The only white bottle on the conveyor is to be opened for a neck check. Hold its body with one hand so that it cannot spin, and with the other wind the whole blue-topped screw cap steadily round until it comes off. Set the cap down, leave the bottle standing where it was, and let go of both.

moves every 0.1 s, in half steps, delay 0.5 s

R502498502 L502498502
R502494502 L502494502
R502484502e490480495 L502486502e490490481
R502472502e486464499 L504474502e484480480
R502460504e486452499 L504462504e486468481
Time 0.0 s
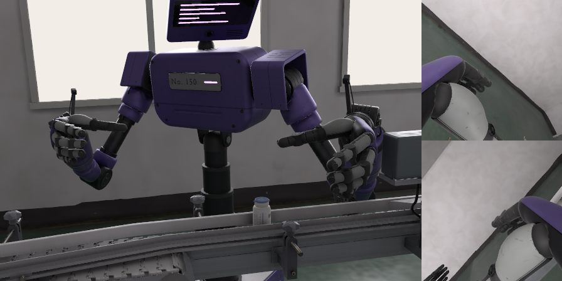C512 R411561585591503459459495409168t526482716i537682718m507683719r478684713l451681680e361641741 L556563504409515462460490591168t526518716i537318718m507317719r478316713l451319680e632642643

R502454504e486446497 L502454504e490460477
R502446502e487442493 L502446502e491456471
R502444502e487442491 L502444502e493454471
R502452502e491446493 L502452502e492456477
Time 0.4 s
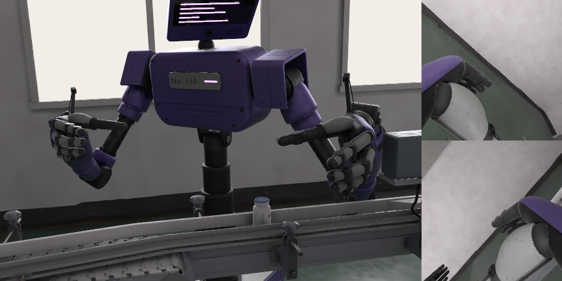C512 R411559585591503459459495409168t526482716i537682718m507683719r478684713l451681680e360639741 L556561504409515462460490591168t526518716i537318718m507317719r478316713l451319680e631641642

R502458502e494450495 L502458502e489458483
R502460502e496452498 L502458502e489460485
R500456504e496452496 L504456502e489460483
R500456504e495452493 L504456502e490460481
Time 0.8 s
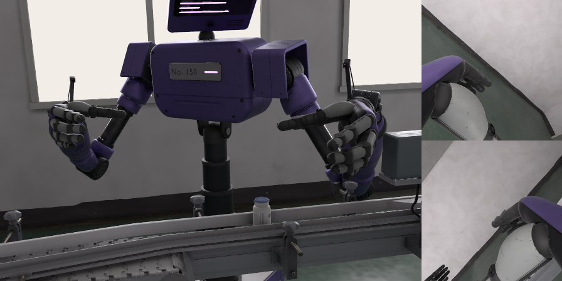C512 R411548585591503459459495409168t526482716i537682718m507683719r478684713l451681680e357628742 L556550504409515462460490591168t526518716i537318718m507317719r478316713l451319680e629633640

R502460502e497452494 L502460502e489460483
R502456500e497450492 L502456502e490458481
R502454502e497450492 L502456502e489458483
R502456504e495450493 L504458502e489458483
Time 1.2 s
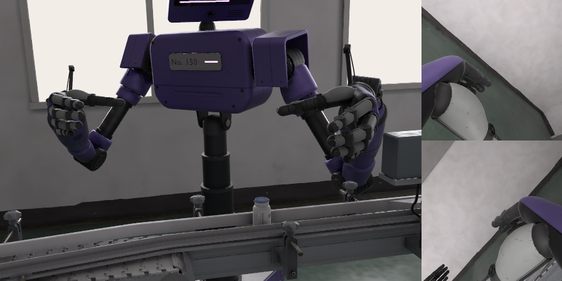C512 R411540585591503459459495409168t526482716i537682718m507683719r478684713l451681680e356618743 L556542504409515462460490591168t526518716i537318718m507317719r478316713l451319680e628624639

R502458502e495452493 L502460502e489460483
R502458502e497452492 L502458502e489460483
R502458502e497452492 L502458502e489458483
R502458502e495450493 L502458502e487458483
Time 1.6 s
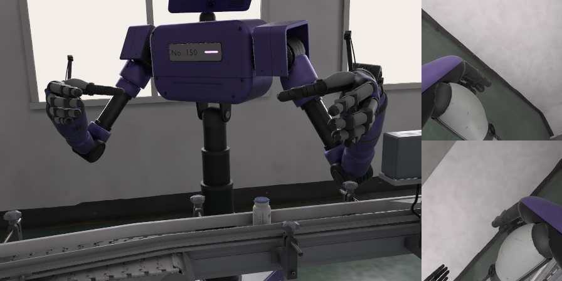C512 R411530585591503459459495409168t526482716i537682718m507683719r478684713l451681680e355608744 L556531504409515462460490591168t526518716i537318718m507317719r478316713l451319680e627616639

R502462502e494450495 L502462502e485460485
R502470502e498456498 L502470502e483464490
R502482504e498470496 L502482502e485478489
R502492504e497486492 Le487494483
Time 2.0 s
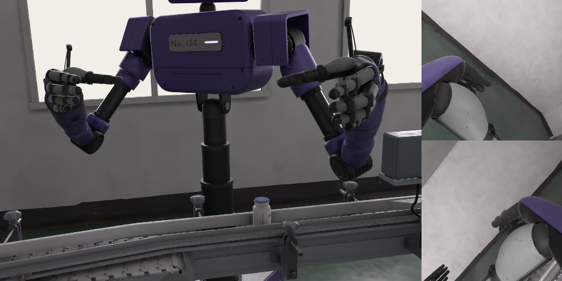C512 R411522585591503459459495409168t526482716i537682718m507683719r478684713l451681680e354597744 L556524504409515462460490591168t526518716i537318718m507317719r478316713l451319680e626607639

hold
hold
hold
L504496504
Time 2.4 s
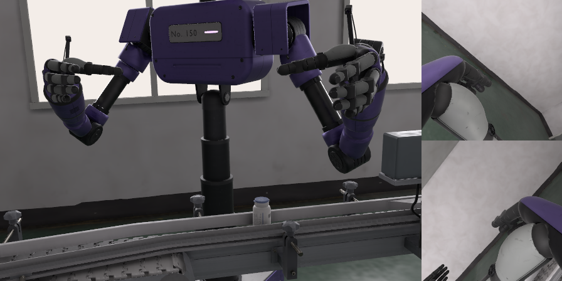C512 R411514585591503459459495409168t526482716i537682718m507683719r478684713l451681680e353588746 L556516504409516462460490591168t526518716i537318718m507317719r478316713l451319680e625599640

hold
Li501500500r500506501
Li503500500m502500500r499540498l502522509
Li504500500m503500500r502599464l508574505
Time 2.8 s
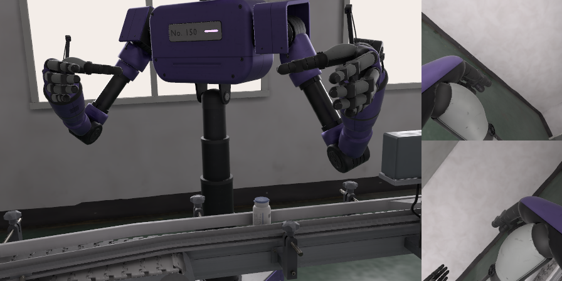C512 R411514585591503459459495409168t526482716i537682718m507683719r478684713l451681680e353586746 L556515504409516462460490591168t526518716i537318718m507317719r478316713l451319680e624598640

Lm503500500r504600421l512607464
Lm502500500r504559416l509580420
Lr502514451l504530426
Ll500501464
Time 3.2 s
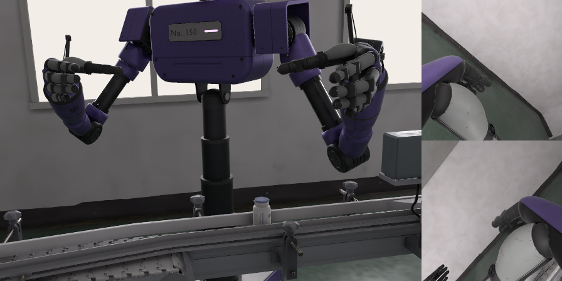C512 R411514585591503459459495409168t526482716i537682718m507683719r478684713l451681680e353586746 L556515504409515462460490591168t526518716i537318718m507317719r478321713l451320681e624598640

Lr501500496l502500494
Lr501500496l501500497
Ri501500500r500494501 Lr500500496
Ri503500500m502500500r499460498l502478509 Lr500500496l500499498
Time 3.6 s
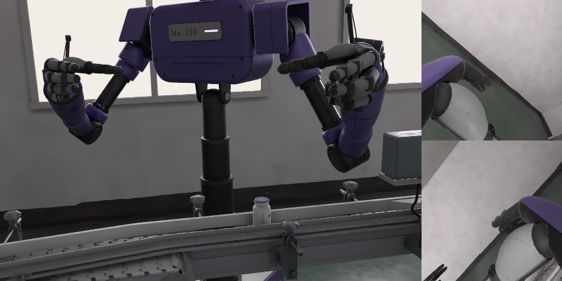C512 R411514585591503459459495409168t526481716i537682718m507683719r478684713l451681680e353586746 L556515504409515462460490591168t526519716i541318718m511317719r482431629l463435625e624598640

Ri504500500m503500500r502401464l508426505 Ll500499499
Rm503500500r504400421l512393464 Lr500499498
Rm502500500r504441416l509420420 Lr500499498
Rr502486451l504470426 Lr500499498
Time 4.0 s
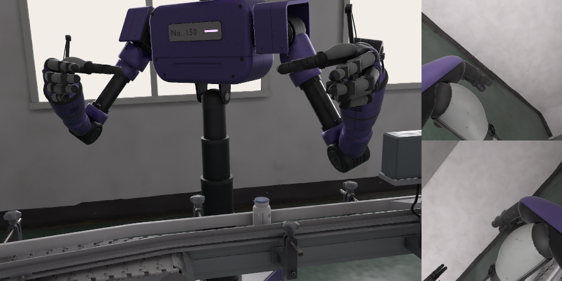C512 R411514585591503459459495409168t526482716i537682718m507683719r478684713l451681680e353586746 L556515504409515462460490591168t526519716i541318718m511317719r483431620l463433606e624598640

Rl500499464
Rr501500496l502500494
R504500500500498498500t500505502i501491501m500494500r500502492l501501496 L502500504500500498500t500495502i501509501m500506500
R508506499503496492500t500512502i501485501m500488500 L497506510503504494500t500488502i501515501m500512500
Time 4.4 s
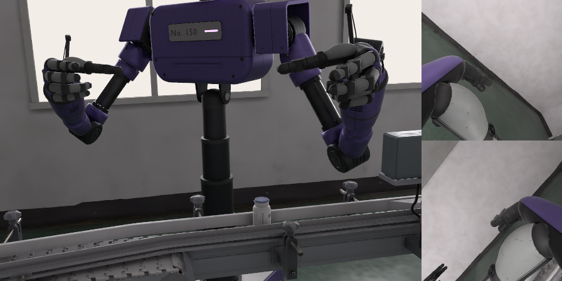C512 R411514585591503459459495409168t526481716i541682718m510683719r480583672l459598680e352586746 L556515504409515462460490591168t526519716i541318718m511317719r483431617l463432604e624598640

R512514495505492486500t500513501i500487500m500488500 L495514514505506490500t500489501i500513500m500512500
R515520491508488481500t500511500i500489500m500488500r500500499 L493520515505506486500t500488500i500511500m500512500
R517522487510486477500t500506500i500488500m500488500 L488522517505508484500t500490499i500512500m500512500
R517528485512484475500i500488500m500488500 L486524521506510482500t500489500i500512500m500512500
